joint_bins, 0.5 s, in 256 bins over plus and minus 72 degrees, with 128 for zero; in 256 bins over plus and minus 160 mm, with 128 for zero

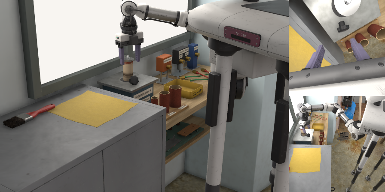R joints 37 107 -76 95 -72 103 -120, 729 109 245, 0 -1 -100, 2 -100 1, 66. Torso joints 569. Base. Camera -844 1050 815, 78 -50 -37, -54 -84 0

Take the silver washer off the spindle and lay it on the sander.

125 131 126 114 128 130 132 154 128 128 128 128
